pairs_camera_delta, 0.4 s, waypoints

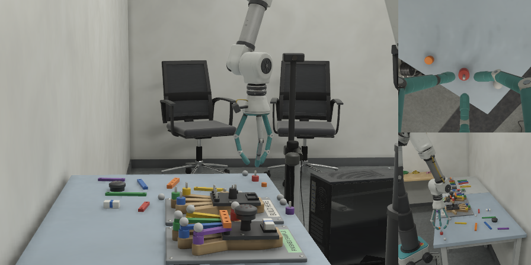R 170 88 1938, 0 99 16, -15 -16 98, 34, tips 0 -24 199, 20 12 199, -20 11 199. Base. Camera 458, 0 -99 -16

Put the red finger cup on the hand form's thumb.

position x=+0 y=+45 z=+8 rotation rx=-0.1 ry=+0.0 rz=+0.0 grip=-1 thumb thumb_x=+0 thumb_y=+0 thumb_z=+0 index index_x=+0 index_y=+0 index_z=+0 middle middle_x=+0 middle_y=+0 middle_z=+0 | base forward=+0 left=+0 turn_left=+0.0
